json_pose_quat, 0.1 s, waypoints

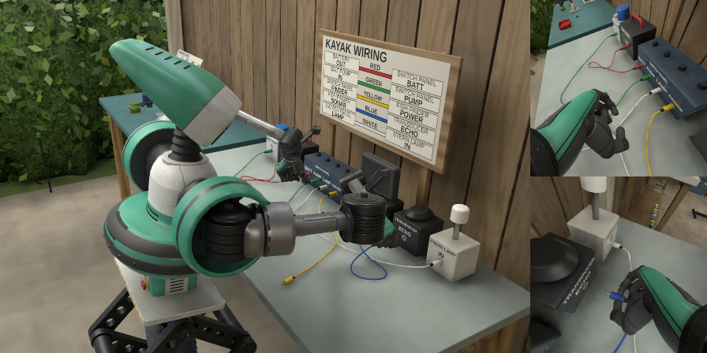R 608 -71 44, 37 19 -91, 0 -98 -21, 2, tips 18 35 106, 19 58 108, 6 45 62, -10 43 56, -23 42 50. L 531 266 114, 37 -19 -91, -1 -98 20, 13, tips 17 -27 106, 18 -67 108, 6 -43 74, -10 -40 66, -21 -39 60. Base. Camera -255 -940 805, 43 80 -42, 88 -48 -1
{"right": {"position": [0.608, -0.071, 0.044], "rotation": [0.101, -0.977, 0.020, -0.185], "gripper": 0.002, "thumb": [0.018, 0.035, 0.106], "index": [0.019, 0.058, 0.108], "middle": [0.006, 0.045, 0.062], "ring": [-0.010, 0.043, 0.056], "little": [-0.023, 0.042, 0.050]}, "left": {"position": [0.531, 0.266, 0.114], "rotation": [0.098, 0.978, 0.015, 0.186], "gripper": 0.013, "thumb": [0.017, -0.027, 0.106], "index": [0.018, -0.067, 0.108], "middle": [0.006, -0.043, 0.074], "ring": [-0.010, -0.040, 0.066], "little": [-0.021, -0.039, 0.060]}, "base": [0.000, 0.000, 0.000]}

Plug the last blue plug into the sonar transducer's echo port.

{"right": {"position": [0.642, -0.072, 0.029], "rotation": [0.103, -0.977, 0.021, -0.184], "gripper": 0.000, "thumb": [0.019, 0.047, 0.100], "index": [0.021, 0.046, 0.101], "little": [-0.022, 0.042, 0.051]}, "left": {"position": [0.532, 0.266, 0.113], "rotation": [0.092, 0.978, 0.011, 0.185], "gripper": 0.012, "index": [0.018, -0.068, 0.108], "middle": [0.006, -0.043, 0.073], "ring": [-0.010, -0.040, 0.065]}}
